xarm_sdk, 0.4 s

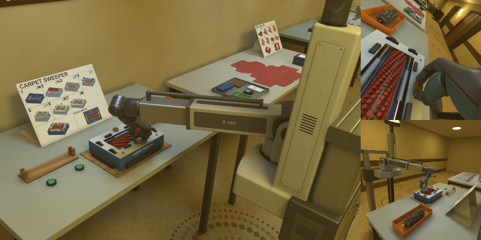R 626 141 85, 1 0 -100, -29 -96 0, 24, tips 13 27 122, 24 66 122, 6 66 123, -8 29 65, -17 31 57. Base. Camera -285 1101 912, 52 -71 -48, -78 -62 8
arm.set_servo_cartesian([626.2, 141.1, 84.7, -180.0, -0.8, -16.8])
arm.set_gripper_position(215)
arm.move_thumb(13.3, 27.2, 122.1)
arm.move_index(24.1, 65.7, 122.4)
arm.move_middle(5.7, 65.8, 122.5)
arm.move_ring(-8.2, 28.6, 65.2)
arm.move_little(-17.1, 30.7, 57.0)
base.move(0.0, 0.0, 0.0)

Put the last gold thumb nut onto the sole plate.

arm.set_servo_cartesian([626.1, 141.3, 87.6, -179.9, -0.4, 22.8])
arm.set_gripper_position(279)
arm.move_thumb(14.5, 24.0, 121.1)
arm.move_index(24.1, 68.9, 122.5)
arm.move_middle(5.7, 70.0, 121.5)
arm.move_ring(-7.7, 28.7, 63.8)
arm.move_little(-16.7, 30.8, 57.8)
base.move(0.0, -0.2, 0.0)
